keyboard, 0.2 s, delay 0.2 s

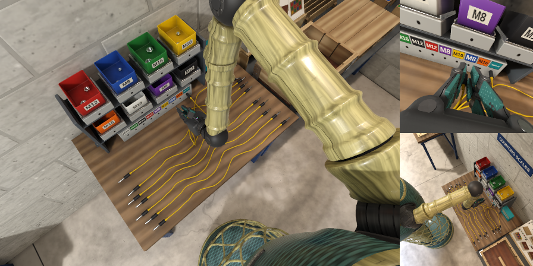R -87 895 492, -58 45 68, 76 1 65, 13. Camera 984, -2 92 40, 100 2 0

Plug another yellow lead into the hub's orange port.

> d8 w12 x13
